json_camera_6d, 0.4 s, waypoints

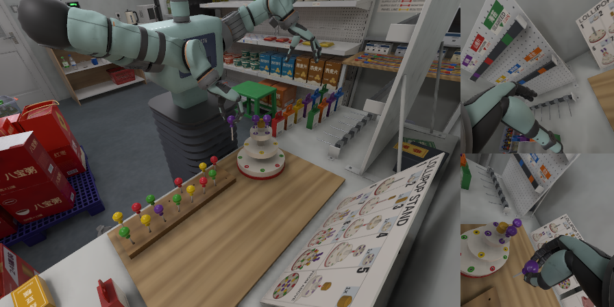R 4 -106 659, 7 80 60, 94 16 -31, 19, tips 12 22 104, 18 55 105, 3 52 105. L 249 -327 762, 7 79 61, -96 -12 26, 81, tips 13 10 103, 18 -89 104, 3 -90 105. Base. Camera 577, -7 -79 -61
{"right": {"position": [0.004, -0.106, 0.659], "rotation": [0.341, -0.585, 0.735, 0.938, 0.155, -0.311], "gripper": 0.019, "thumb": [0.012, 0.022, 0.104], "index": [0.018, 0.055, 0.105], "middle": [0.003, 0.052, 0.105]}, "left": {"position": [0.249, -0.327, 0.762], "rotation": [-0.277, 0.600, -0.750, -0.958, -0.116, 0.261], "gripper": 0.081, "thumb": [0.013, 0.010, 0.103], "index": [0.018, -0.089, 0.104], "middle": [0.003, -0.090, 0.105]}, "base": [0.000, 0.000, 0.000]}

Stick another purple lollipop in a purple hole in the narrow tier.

{"right": {"position": [0.062, -0.156, 0.717], "rotation": [0.368, -0.585, 0.722, 0.926, 0.163, -0.340], "gripper": 0.005, "thumb": [0.013, 0.033, 0.102], "index": [0.017, 0.047, 0.103], "middle": [0.003, 0.050, 0.104]}, "left": {"position": [0.249, -0.327, 0.763], "rotation": [-0.277, 0.599, -0.751, -0.958, -0.117, 0.260], "gripper": 0.081, "thumb": [0.013, 0.010, 0.103], "index": [0.018, -0.089, 0.104], "middle": [0.003, -0.090, 0.105]}, "base": [0.000, 0.000, 0.001]}
